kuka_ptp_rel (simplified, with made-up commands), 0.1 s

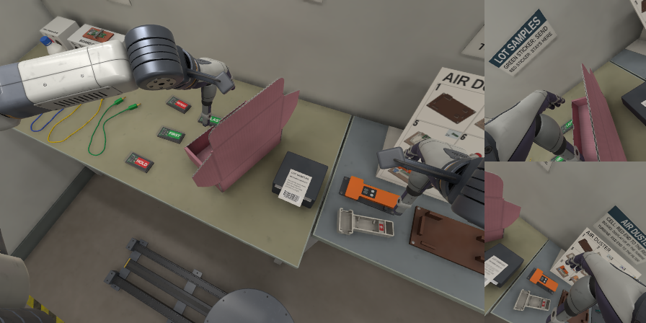R joints 97 45 -99 125 55 -79 86, 505 -129 303, 0 0 -100, 100 0 0, 96, tips 15 -12 123, 21 106 124, 4 106 125, -13 107 122, -28 104 102. L joints 86 68 -86 119 59 -68 56, 538 281 304, 0 0 -100, -100 0 0, 96, tips 15 12 123, 21 -106 124, 4 -106 125, -13 -107 122, -28 -104 102. Torso joints 866. Base. Camera 230 38 734, 39 26 -88, 43 -90 -7

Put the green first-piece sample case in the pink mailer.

R: PTP_REL {A1 -0.01, A2 0.16, A3 -0.01, A4 0.04, A5 -0.02, A6 0.10, A7 -0.08}
L: PTP_REL {A1 0.03, A2 -0.12, A3 0.00, A4 0.03, A5 -0.05, A6 -0.13, A7 0.11}
SET_base({forward 0.0, left 16.5, turn_left 0.00})
